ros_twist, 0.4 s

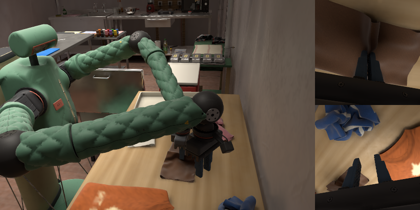R 857 -568 222, 0 0 -100, -65 -76 0, 28. L 793 -268 34, 0 0 -100, -17 -99 0, 4. Base. Camera 799 -1164 746, -10 88 -46, 99 9 -4

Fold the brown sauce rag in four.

right_twist: {linear: {x: -0.001, y: 0.000, z: 0.001}, angular: {x: 0.00, y: 0.00, z: 0.00}}
right_gripper: {position: 0.028}
left_twist: {linear: {x: 0.000, y: 0.000, z: 0.071}, angular: {x: 0.00, y: 0.00, z: 0.02}}
left_gripper: {position: 0.000}
cmd_vel: {linear: {x: 0.000, y: 0.000}, angular: {z: 0.000}}
